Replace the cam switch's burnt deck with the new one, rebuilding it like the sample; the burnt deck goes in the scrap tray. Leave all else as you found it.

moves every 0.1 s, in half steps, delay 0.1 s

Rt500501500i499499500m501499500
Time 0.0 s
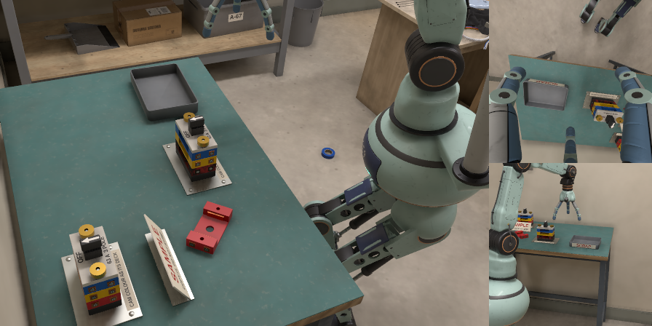C542 R507639521500600500505500400142t500418647i571541647m429541647e591557511

Rt500508500i491495501m509495501
Rt500516504i475486506m525486506
Rt500518503i468482505m532482505
Rt500517501i468482501m532482501
Rt500512499i469482496m531482496
Rt500512498i476486494m524486494
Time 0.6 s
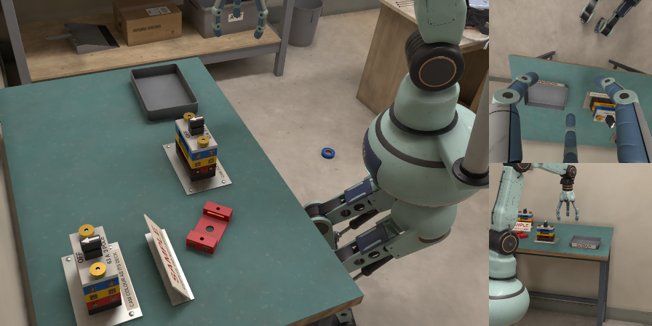C542 R507639521500600500505500400076t500441650i534520651m466520651e591557511

Rt500512497i485491496m515491496
hold
hold
hold
hold
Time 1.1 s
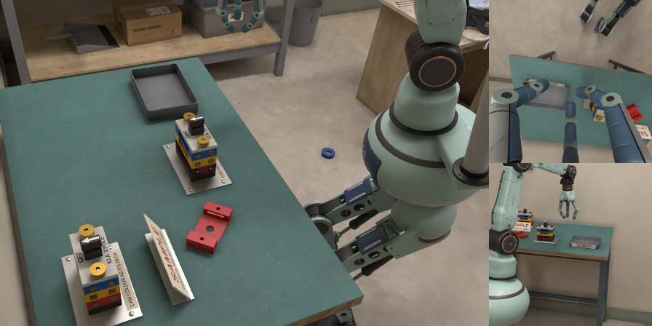C542 R507639521500600500505500400038t500455646i515509647m485509647e591557511

R494504484500510500500
R486510464500520500500
R475518437500534500500
R467522416500548500500
R465526403500554500500
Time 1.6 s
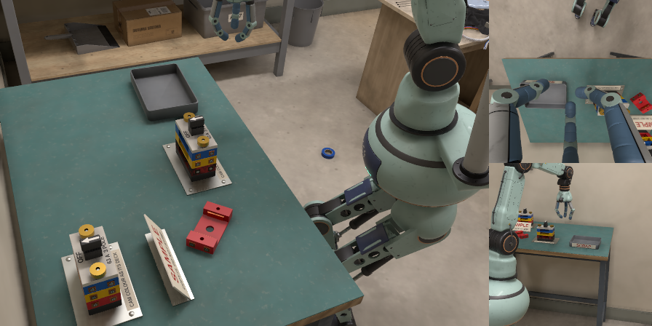C542 R503642511500600500486500401037t500455646i515509647m485509647e588558510

R462526400500556500500
R461528401497556501500
R462528404497556501500
R463526402499556502500
R463526402500556500500
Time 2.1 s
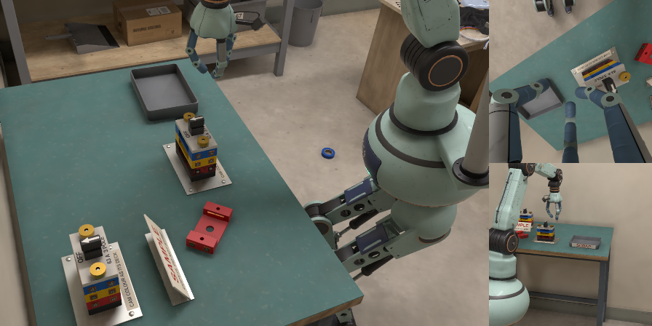C542 R492650482500600501435500424037t500455646i515509647m485509647e574566501

R462526404498554499500
R464526409497552501500
R472520429499542502500
R482512454499528502500
R493506479
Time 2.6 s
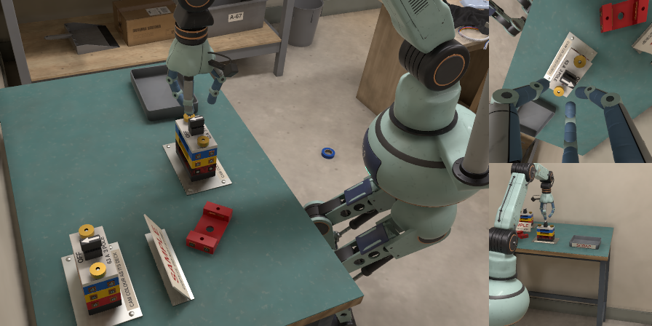C542 R484655462500600501411501455037t500455646i515509647m485509647e564574493

hold
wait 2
R500500500
hold
hold
R499512502500502500500
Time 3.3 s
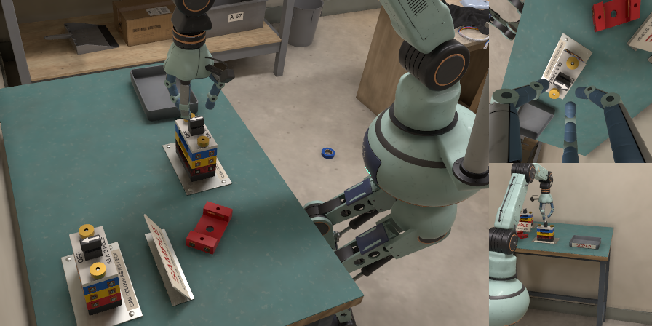C542 R484656460500600500409500458037t500455646i515509647m485509647e563575492

R501526503
R501546503
R500558504
R500550504
R501534503
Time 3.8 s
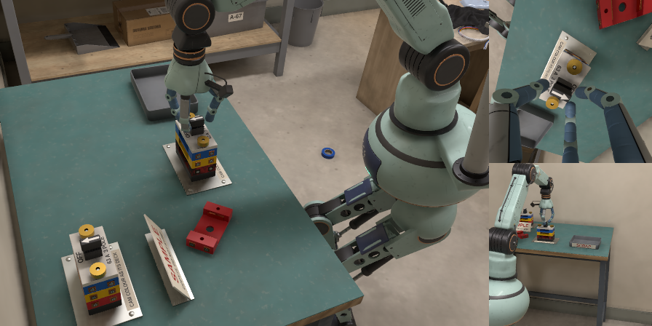C542 R484666461500600500409500459037t500455646i515509647m485509647e561577491

R502516501
hold
hold
hold
Rt500517501i490494498m510494498
hold
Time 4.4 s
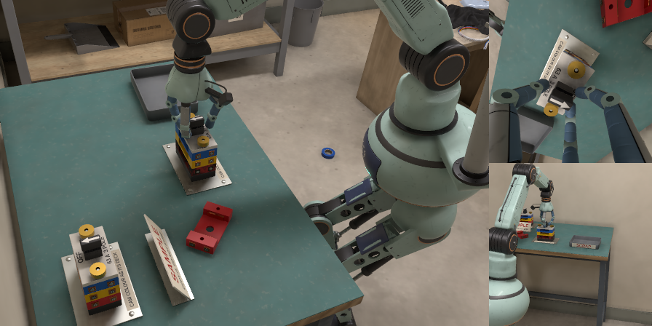C542 R484669461500600500409500459031t500459647i513507646m487507646e560577491

Rt500516500i491495498m509495498
Rt500518497i492495497m508495497
Rt500520496i489492495m511492495
Ri488490493m511490493
Rt500519495i488488491m512488491
Ri487486490m513486490
Ri488485489m512485489
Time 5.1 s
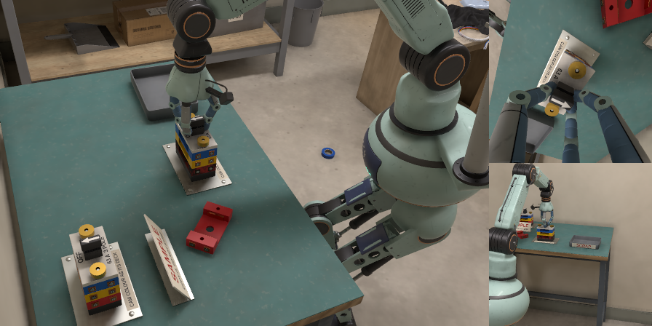C542 R484669461500600500409500459017t500466650i506505646m494505646e560577491

hold
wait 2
R498494499
R498486499
R500478500
R500470500
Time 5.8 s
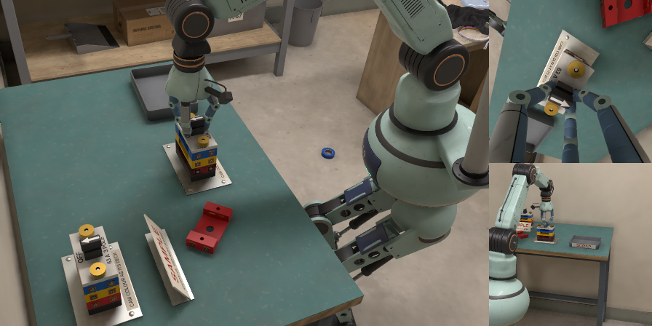C542 R484668461500600500409500459017t500465650i506504646m494504646e560577491

R500472500
R500478500
R500488500
R500496500
hold
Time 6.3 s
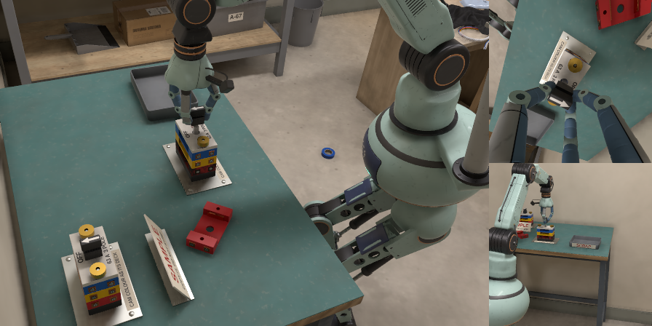C542 R484662461500600500409500459016t500465650i506504646m494504646e562576492

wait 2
R507500486
R515500465
R528500438
R538500416501500498500
R542500407
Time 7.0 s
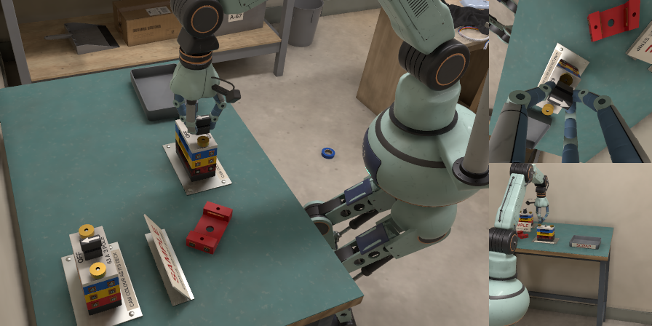C542 R488662452500600500409500459016t500465650i506504646m494504646e563576489

R541500405501500498500
R541500405500500496500
R542500403
R544500404
R544500404499500497500
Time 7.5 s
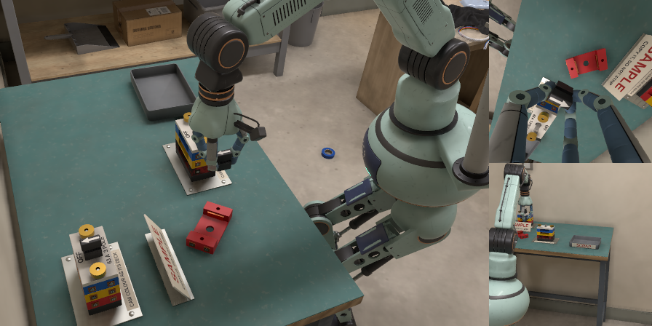C542 R500662426502600501409502459016t500465650i506504646m494504646e565578478

R544502404
R541502405501500498500
R541510406501500498500
R539524410499500497500
R533554427499500497500
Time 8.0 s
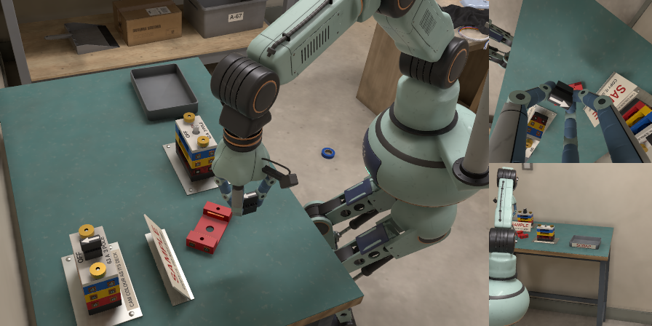C542 R511663400504600502409505459016t500465650i506504646m494504646e566586464

R524580450
R512594475
R503596493
R499576502
R499548502
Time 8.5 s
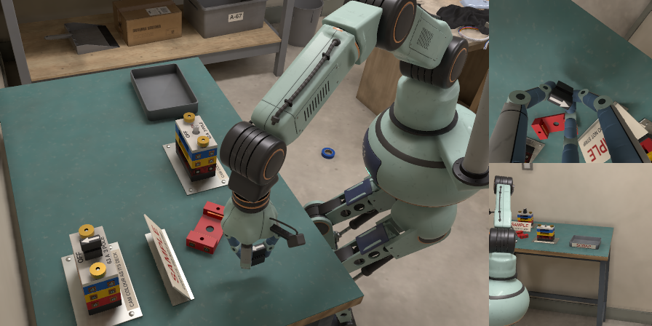C542 R515686391505600502409506459016t500465650i506504646m494504646e564596454

R500522500
R500508500
hold
hold
R500506500
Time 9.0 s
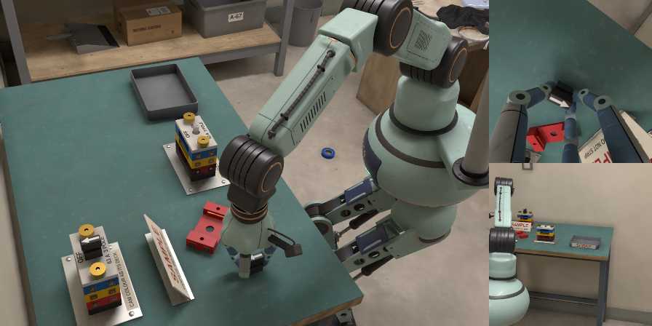C542 R515690391505600501409505459016t500465650i506504646m494504646e563599453

R500514500
R500518500
R500516500
hold
hold
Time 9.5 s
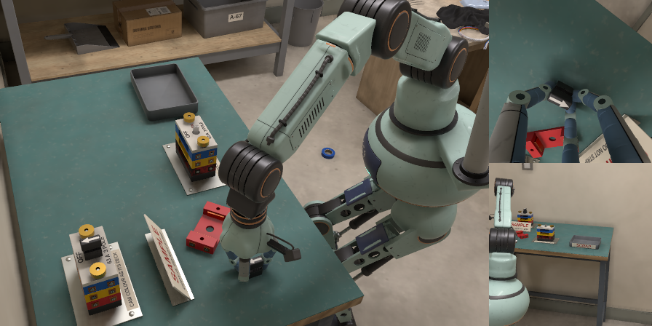C542 R515693390505600501409505459016t500465650i506504646m494504646e563600453

Rt500500499i503500499m497500499
Rt500479499i507504500m493504500
Rt500477499i508504500m493504500
Rt500477498i507505499m493505499
Rt500490497i509505500m491505500
Rt500502498i509505502m491505502
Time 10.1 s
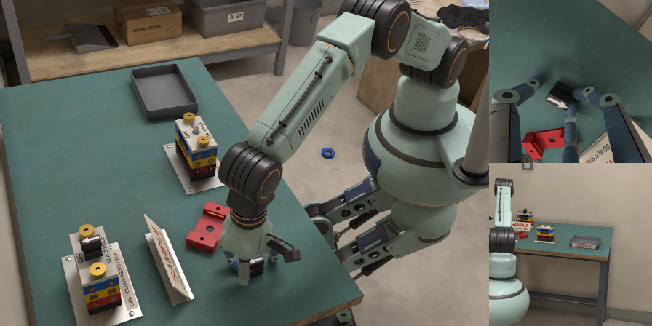C542 R515694391505600501409505459042t500442649i513507645m487507645e563600453

Rt500507499
Rt500507499i503502501
R500502500t500504500i502501501m497502501
Rm496503502
Rm495503502
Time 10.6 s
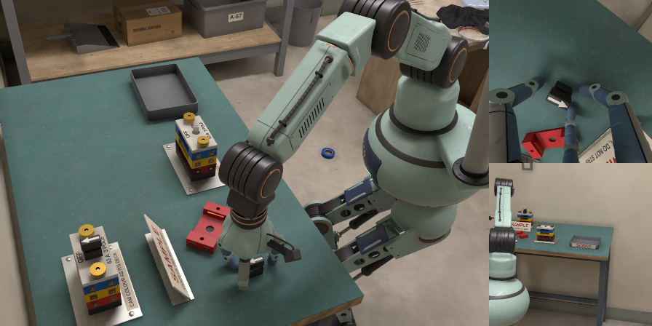C542 R515693390505600501409505459051t500447647i521512647m479512646e563600453

Ri502501501m494504502
R500500500t500506500i501500500m499501500
R500484500t500512500
R500466500t500512500
R500444500t500512500
R500432500t500513500
R498416499500502500500t500513499
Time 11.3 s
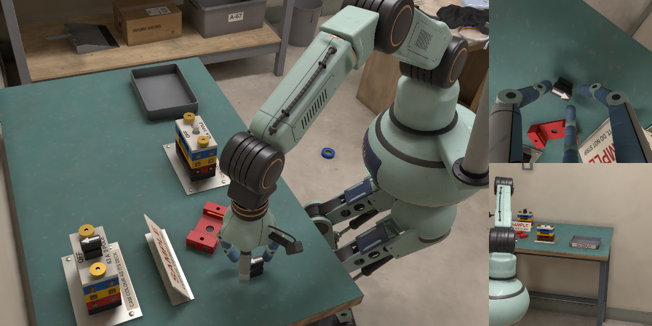C542 R515687391505600501409505459044t500461647i522512647m478513646e564597454

R496408503500506500500t500503499i496498499m504497499
R494416517503522499500t500510496i485492493m515491493
R488434534503544499500t500505499i495498498m505497498
R479462552504568502500t500515495i486492493m513492493
R474486567505586503500t500498501i505503502m495503502
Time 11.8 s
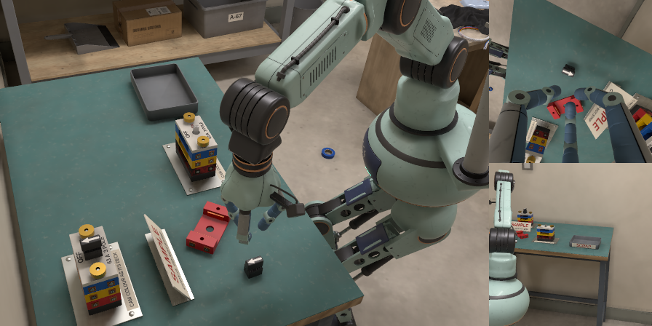C542 R514665394505600501403505475019t500476644i513507643m488507643e566590459

R471498575505594504500t500496502i510506504m490506504
R471500575503596504500
R473500576503598504500t500498502
R473500576504600502500
R471500575504600502500
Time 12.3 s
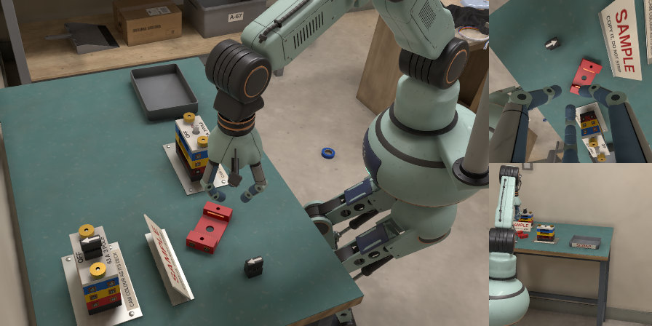C542 R507663414503600500418502557033t500475646i521512646m479512646e566581471

R471500575503598504500
R473500576503598504500
R473500576501598503500
R471500575501598503500
R471498575501598503500
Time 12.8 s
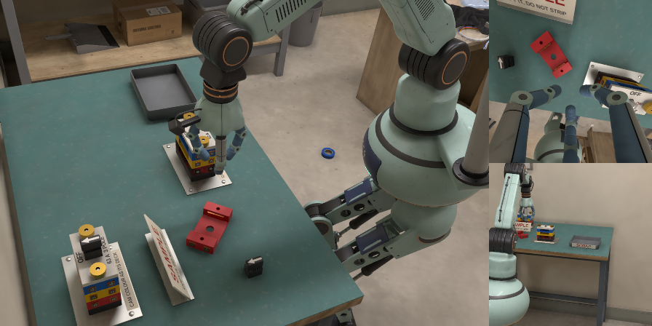C542 R498664436501600499506501600034t500475647i522513646m479512646e566575483

R472500571502594501500
R476500564502582501500
R482500547502562501500
R489500528499538502500
R496500513499520502500
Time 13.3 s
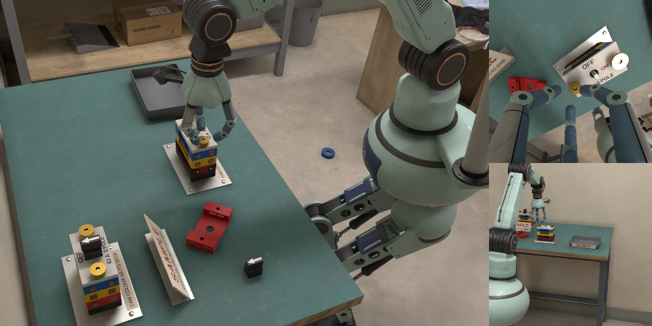C542 R492663452500600499568501573034t500475647i522513646m479512646e566573489

hold
hold
hold
hold
R501512498503498499500
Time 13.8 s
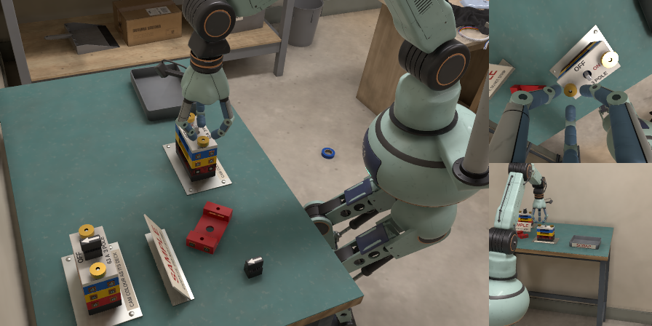C542 R492663453499600499575502567034t500475647i522513646m479512646e566573490

R501524498
R501530498503498499500
R503528499
R503516499
hold
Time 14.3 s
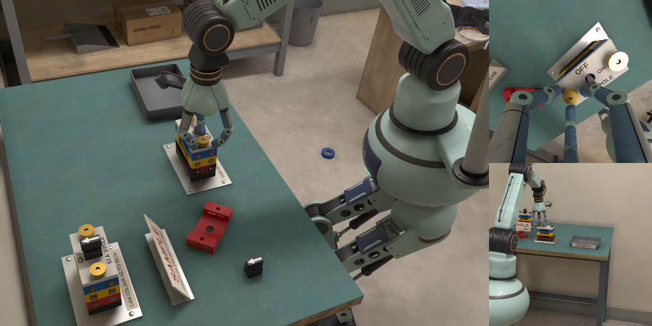C542 R492670453500600501574500568034t500475647i521513646m479512646e564575489

hold
Rt500505500i497497500m503498500
hold
Rt500506500i496498500m504498500
Rt500505500i496498500m504498500
Rt500505500i496498500m504498500
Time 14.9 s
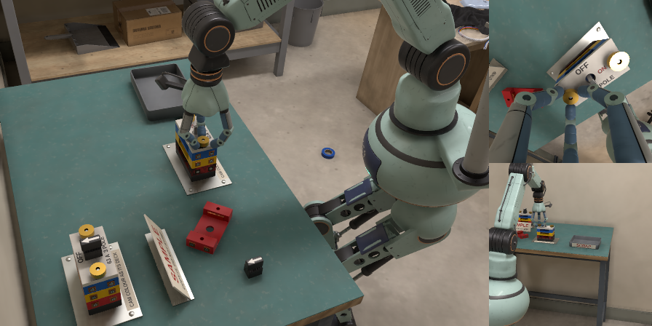C542 R492670453500600501574500568026t500480647i518510646m481511646e564575489

Rt500500499i496498500m504498500
Ri501500500m504498500
Rt500505498i496497498m503498498
Rt500510497i492495496m506496496
Ri491495496
R500500500501474498500t500508497m506496497
R500500500501428498500
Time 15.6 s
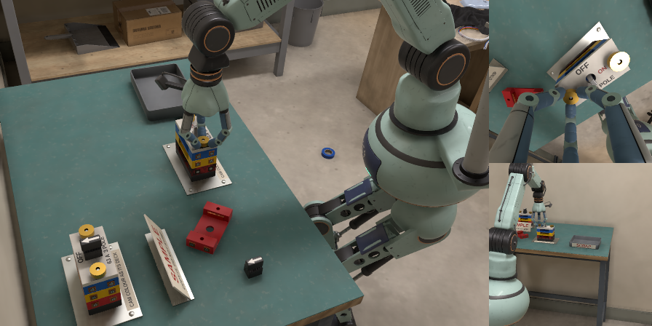C542 R492670453500600501572500569020t500483647i516510647m485509646e564575488

R502500501500394500500i493494496
R502500501500382500500i493493496m508496496
R500500500500382500500t500508497i492492496m509495496
R500500500500382500500t500509496i491492495m510495495
R500500500500382500500i490491494m510494495
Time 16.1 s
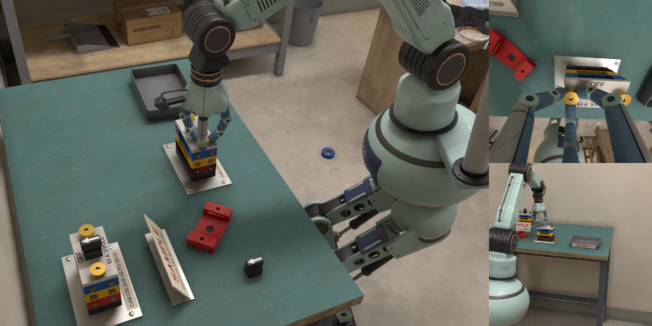C542 R492670453499600501493499600019t500483647i515510647m485509646e564575488

R500500500501382498500t500509496
R501500498501382498500i491491494
R501500498499380497500
R501500498499380497500
R501500498500382500500
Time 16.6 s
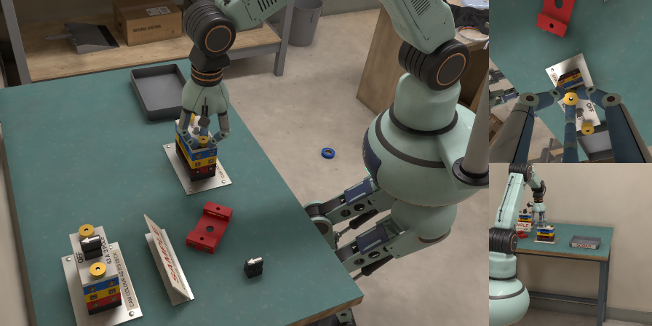C542 R492670453499600500408499538019t500484647i515510646m484509646e564574489

R501500498500384500500
R501500498500382500500
R501500498501380498500i493490495m511495494
R501500498501380498500
R501500498499382497500
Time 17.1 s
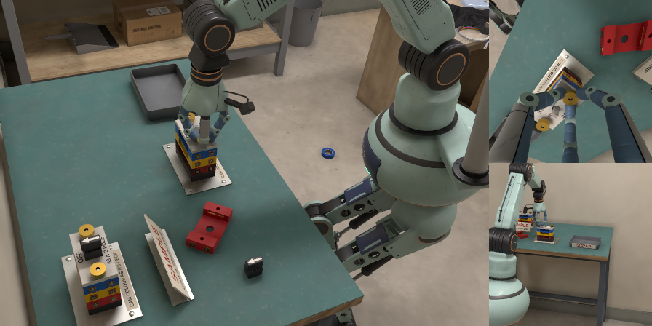C542 R492670453500600500432500427019t500483647i514510646m484509646e564575489

R503498499498382499500
R503498499500382500500
R503500499500382500500
R501500498500380500500
R503498499500382500500
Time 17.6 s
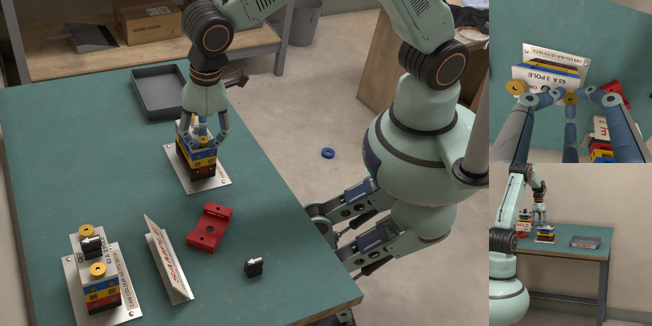C542 R492669453500600500534500406019t500483647i515509646m485509646e564575489

R503498499501382498500
R502500501501382498500
R502500501498382499500
R502498501498382499500
R500498500500408500500m509495496
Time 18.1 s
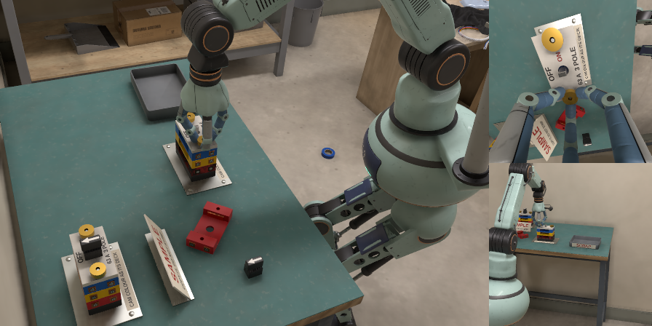C542 R492669453500600500599500488019t500482647i515508646m486509645e564575489

R500500500500454500500
hold
hold
Rt500508497i494493497m506495497
Rt500503499i498498499m502498499
Rt500499500i501500500m499501500
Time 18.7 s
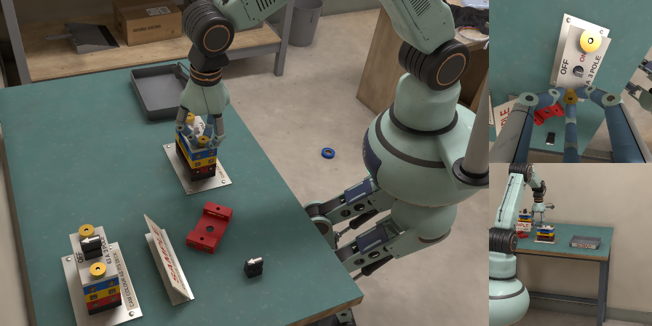C542 R492669453500600500598500519020t500482647i516509646m485509646e564575489

R500500500t500497500i503501500m497502500
Rt500495500i504502500m496502500
hold
hold
hold
R500500500500508500500t500500499m499500500
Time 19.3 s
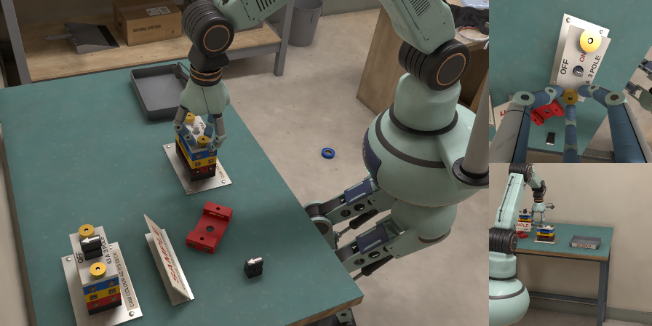C542 R492669453500600500598500519030t500477647i520511647m481512646e564575489

R500500500500548500500i500501500
R500500500502592501500m499500501
R500500500502614501500
R500500500500618500500
R500500500500620500500
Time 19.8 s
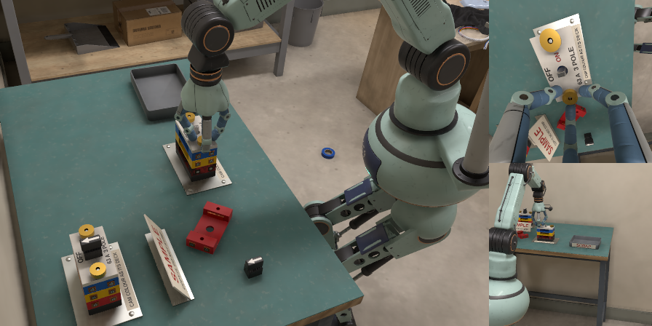C542 R492669453500600501589500453031t500477646i520512647m480512647e564575488

R500500500500620500500
R500500500500618500500
R500500500500618500500
R500500500500616500500
R500500500502618501500
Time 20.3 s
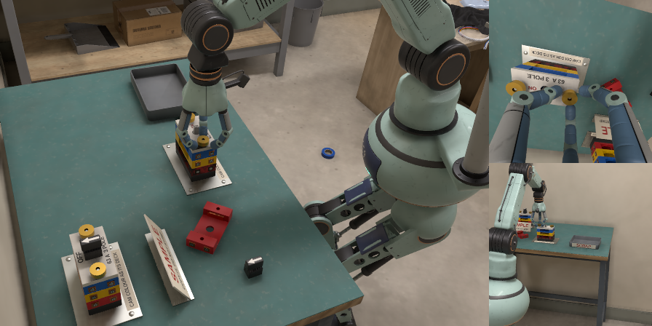C542 R492669453500600500499500400031t500477646i520512647m480512647e564575489

R500500500502620501500
R500500500499618502500
R500500500499616502500
R500500500500618500500
R500500500500620500500
